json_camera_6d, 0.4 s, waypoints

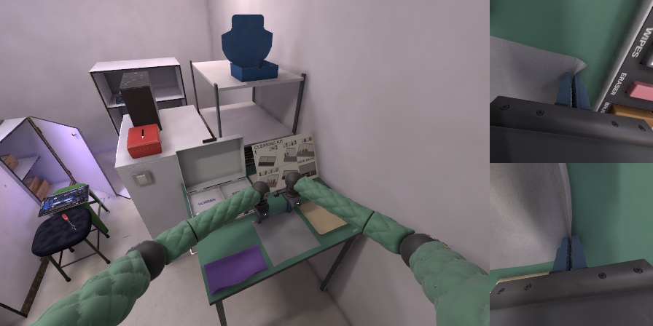R 238 253 1051, 1 82 58, -38 -53 76, 5. L 72 294 998, 1 81 58, -38 -53 76, 4. Base. Head -10 37. Camera 854, 0 -79 -61
{"right": {"position": [0.238, 0.253, 1.051], "rotation": [-0.926, 0.226, -0.301, -0.376, -0.533, 0.758], "gripper": 0.005}, "left": {"position": [0.072, 0.294, 0.998], "rotation": [-0.926, 0.229, -0.300, -0.377, -0.534, 0.757], "gripper": 0.004}, "base": [0.000, 0.000, 0.000], "head": [-0.174, 0.645]}

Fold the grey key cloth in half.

{"right": {"position": [0.240, 0.257, 1.050], "rotation": [-0.927, 0.223, -0.300, -0.374, -0.532, 0.760], "gripper": 0.002}, "left": {"position": [0.074, 0.299, 0.996], "rotation": [-0.927, 0.225, -0.299, -0.374, -0.537, 0.756], "gripper": 0.001}, "base": [0.000, 0.000, 0.000], "head": [-0.174, 0.645]}
